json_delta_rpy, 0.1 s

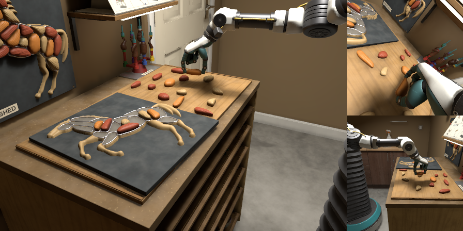R 446 -647 86, 0 0 -100, 98 -18 0, 37, tips 15 12 125, 15 83 126, 7 44 64, -10 42 58, -21 42 52. Base. Camera 540 439 471, -1 -88 -47, -100 2 -1

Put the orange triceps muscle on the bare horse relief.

{"arm": {"position": {"x": -1.6, "y": -0.6, "z": 0.4}, "grip": 0.23}, "base": {"forward": 2.7, "left": 1.2, "turn_left": 0.3}}
